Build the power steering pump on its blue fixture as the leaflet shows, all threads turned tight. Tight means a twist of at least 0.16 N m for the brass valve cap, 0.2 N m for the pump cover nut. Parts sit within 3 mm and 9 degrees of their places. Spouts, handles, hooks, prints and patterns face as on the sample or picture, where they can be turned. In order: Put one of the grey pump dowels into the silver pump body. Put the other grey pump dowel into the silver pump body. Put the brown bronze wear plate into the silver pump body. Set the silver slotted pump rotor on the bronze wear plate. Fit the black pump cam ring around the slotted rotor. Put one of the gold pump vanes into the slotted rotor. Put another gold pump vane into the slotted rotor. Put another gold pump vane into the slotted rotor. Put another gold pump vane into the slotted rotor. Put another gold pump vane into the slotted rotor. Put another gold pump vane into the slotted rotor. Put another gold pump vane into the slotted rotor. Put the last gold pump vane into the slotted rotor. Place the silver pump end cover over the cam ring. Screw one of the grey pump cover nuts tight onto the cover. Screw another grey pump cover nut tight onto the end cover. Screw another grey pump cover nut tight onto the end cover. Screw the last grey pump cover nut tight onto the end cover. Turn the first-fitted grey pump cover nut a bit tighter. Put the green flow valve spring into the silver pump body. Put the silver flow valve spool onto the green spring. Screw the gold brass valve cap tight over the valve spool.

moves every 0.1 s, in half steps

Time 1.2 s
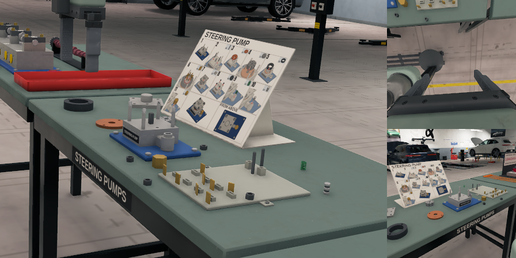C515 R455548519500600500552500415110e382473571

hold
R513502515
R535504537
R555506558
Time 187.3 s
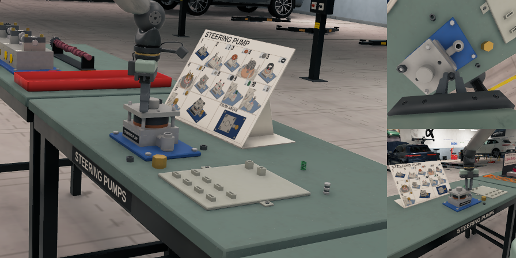C515 R476593637500600500488500401016e410483603

R500500500500612500500
R500500500500612500500
R500500500500612500500
R500500500500614500500
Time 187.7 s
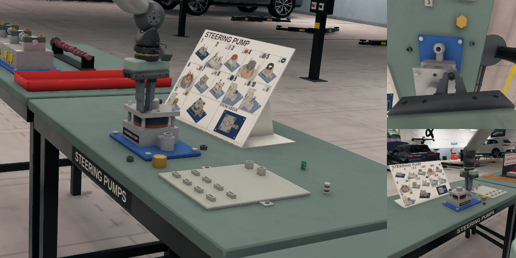C515 R476593637500600500416500445016e407484607

R500500500500614500500
R500500500500612500500
R500502500500612500500
R500500500500610500500
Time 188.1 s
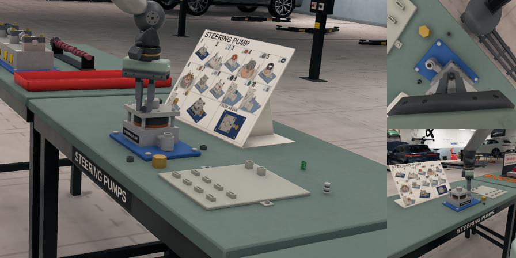C515 R476593637500600500404500529016e405485612

R500500500501574502500
R500500500500528500500
hold
hold
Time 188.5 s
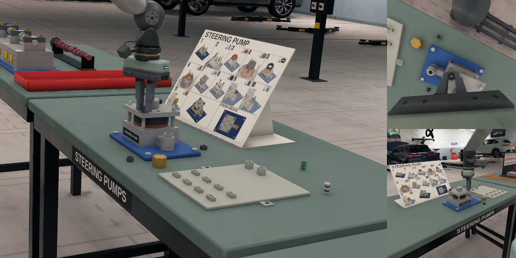C515 R476593637500600500413500550016e404485614

R500500500501498502512
hold
R500500500500498500500
R500500500500462500500
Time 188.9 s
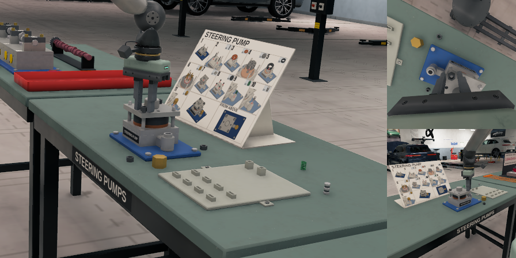C515 R476593638500600500411500545028e404485614

R500500500500414500500
R500500500500392500500
R500500500500388500500
R500500500500388500500
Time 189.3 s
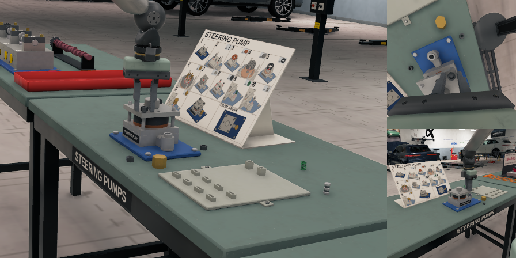C515 R476594637500600500403500476028e406484610

R500500500500388500500
R500500500500386500500
R500500500501388502500
R500500500501388502500
